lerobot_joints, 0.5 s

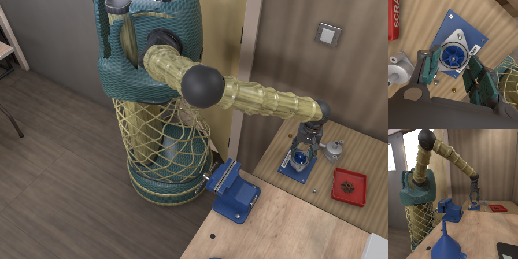R joints 139 48 23 109 -65 -58 -52, 691 -380 91, 1 1 -100, -100 5 -1, 54. Torso joints 612. Base. Camera 468 -1265 1199, -15 62 -77, 97 23 0
{"j1.pos": 139.5, "j2.pos": 47.7, "j3.pos": 23.1, "j4.pos": 109.4, "j5.pos": -65.1, "j6.pos": -57.5, "j7.pos": -51.6, "grip.pos": 48, "t1.pos": 612.1, "forward.pos": 0.0, "left.pos": 0.0, "turn_left.pos": 0.0}

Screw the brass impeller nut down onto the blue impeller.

{"j1.pos": 139.3, "j2.pos": 48.1, "j3.pos": 30.3, "j4.pos": 112.7, "j5.pos": -66.2, "j6.pos": -62.3, "j7.pos": -79.5, "grip.pos": 48, "t1.pos": 611.3, "forward.pos": 0.0, "left.pos": 0.0, "turn_left.pos": 0.0}
